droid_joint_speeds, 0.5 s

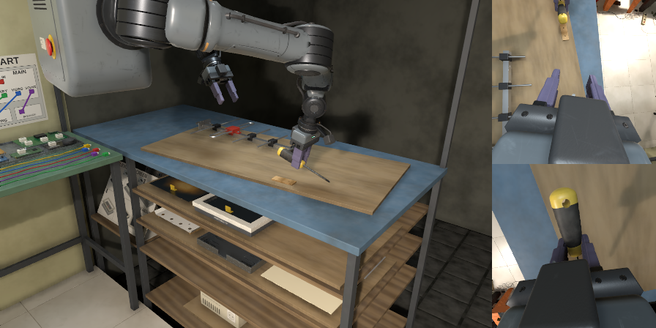R joints 78 18 -104 62 -59 8 33, 574 -87 93, -1 24 -97, 97 23 5, 28. L joints 81 60 -90 97 -56 27 43, 500 213 257, 0 -66 -75, -100 0 0, 50. Torso joints 588. Base. Camera -255 -947 568, 54 75 -38, 81 -58 0

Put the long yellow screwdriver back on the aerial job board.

[-0.04, -0.22, -0.35, -0.64, -0.06, 0.10, -0.48, 1.00, 0.00, 0.00, 0.00, 0.00, 0.00, 0.00, 0.00, 0.47, 0.000, 0.000, 0.000, 0.000]
